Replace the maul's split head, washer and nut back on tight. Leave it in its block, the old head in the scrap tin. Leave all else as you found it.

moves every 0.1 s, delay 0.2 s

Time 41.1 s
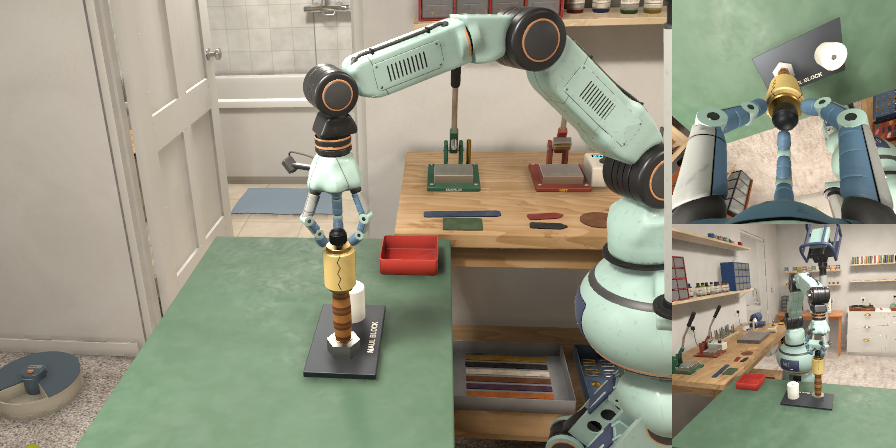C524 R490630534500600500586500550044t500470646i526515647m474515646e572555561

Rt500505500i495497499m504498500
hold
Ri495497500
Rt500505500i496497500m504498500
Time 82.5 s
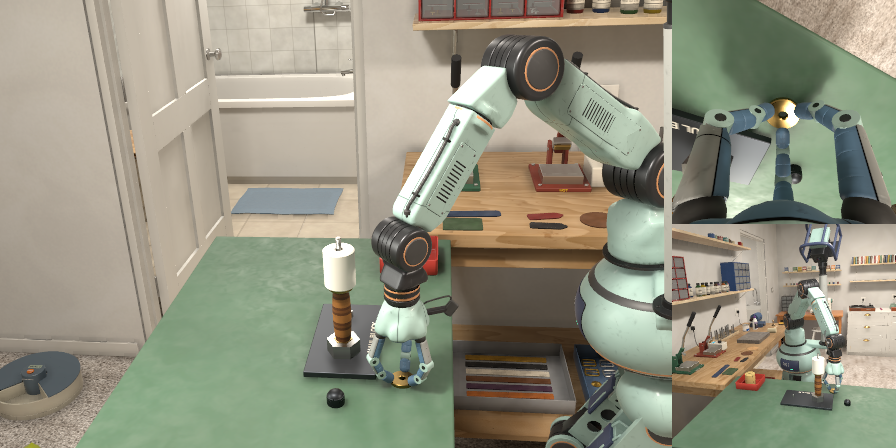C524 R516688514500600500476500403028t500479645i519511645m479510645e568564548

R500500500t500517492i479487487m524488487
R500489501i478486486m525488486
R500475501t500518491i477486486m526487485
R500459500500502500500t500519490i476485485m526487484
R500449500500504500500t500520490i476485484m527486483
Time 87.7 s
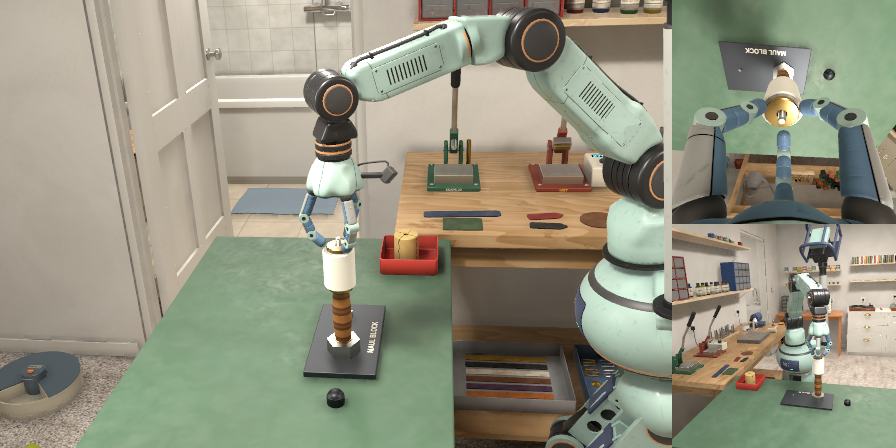C524 R490631534500600500445500416048t500467646i527515646m472516646e572555561

R497478478500495500500t500501500i499500500
R495487460500492500500
R494501451500490500500
R494512450500489500500
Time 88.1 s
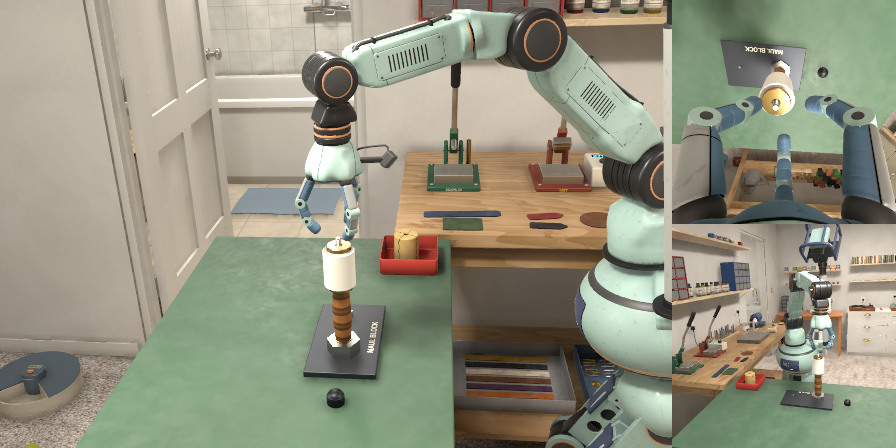C524 R490623530500600499448499414056t500464646i531518646m469518646e572556559

R495525457500490500500
R496536464500490500500
R496544475500489500500
R497549484500489500500
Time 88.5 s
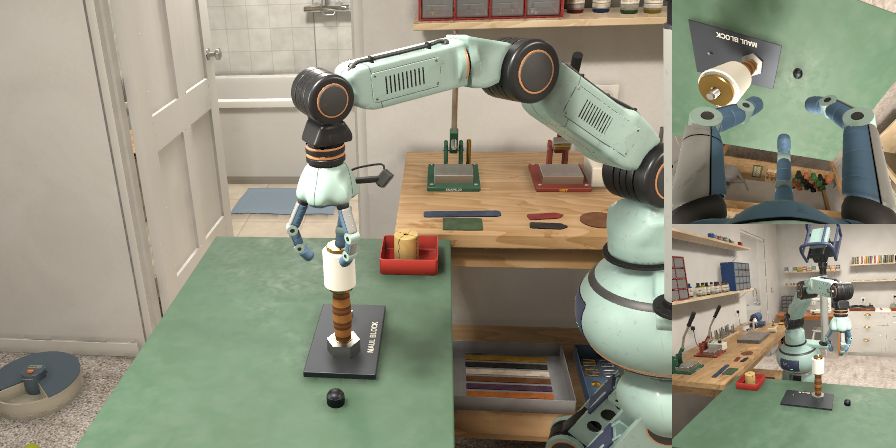C524 R488628509500600500462500408055t500465646i531518646m469518646e566567548

R499550492499490501500
R500552497499490501500
R500552499500489500500
R499552500500490500500
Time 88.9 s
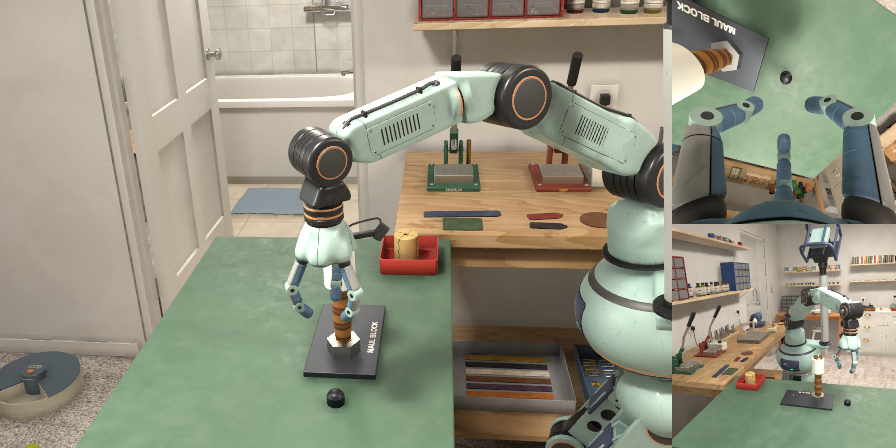C524 R486648501500600500477500403055t500465646i531518646m469518646e562574543

R499548500500493500500
R500544501500496500500
R500532500
R500520500
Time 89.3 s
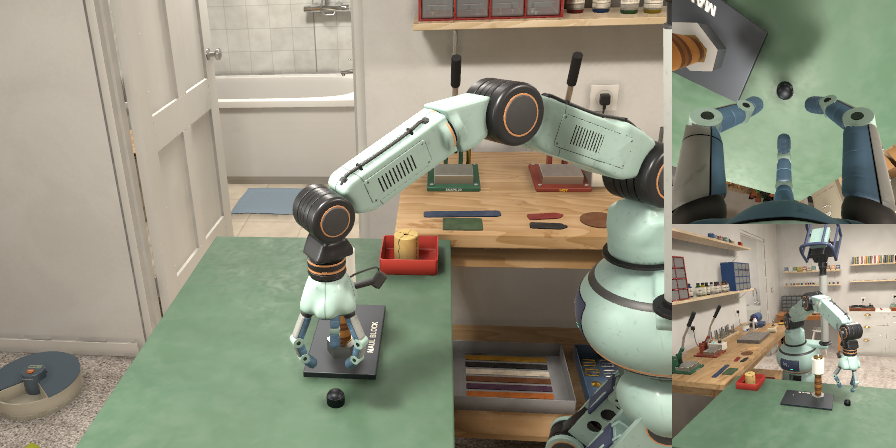C524 R486671501500600500491500400055t500465646i531518646m469518646e559581541

R500509500
R500503500
hold
hold
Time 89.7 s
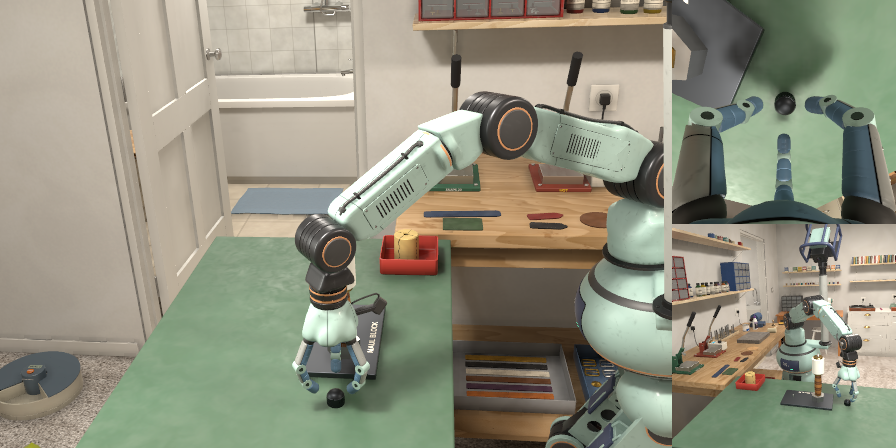C524 R486680501500600500492500400055t500465646i531518646m469518646e557586540

hold
R501509500t500505500i496498500m504498500
R502518499
R501519499i496498500m504498500
